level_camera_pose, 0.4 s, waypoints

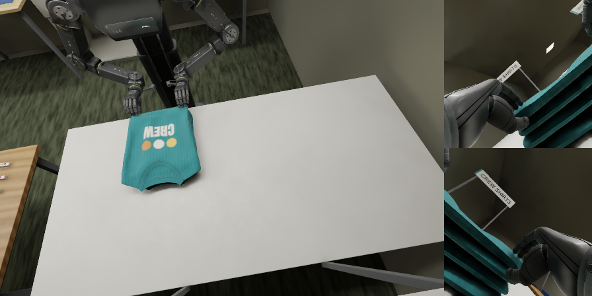R -456 736 564, 9 53 -84, 6 -85 -53, 28, tips 11 16 104, 18 57 105, 3 57 105, -11 57 102, -24 59 92. L -251 735 595, 9 53 -84, -6 85 52, 22, tips 12 -22 104, 17 -57 105, 4 -57 105, -10 -57 102, -23 -59 92. Base. Camera 815, -7 89 45, 100 8 0
R386684391509553416506415447028t500500500i500500500m500500500r500500500l500500500 L437684399509553416494585552022t500500500i500500500m500500500r500500500l500500500 B500500500

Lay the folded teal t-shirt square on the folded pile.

R385682398508553415505415448027t502505500m500502500r500503500l501503500 L436682406509553416494585553026t500502500i500498500m500498500r500498500l500498500 B500499500
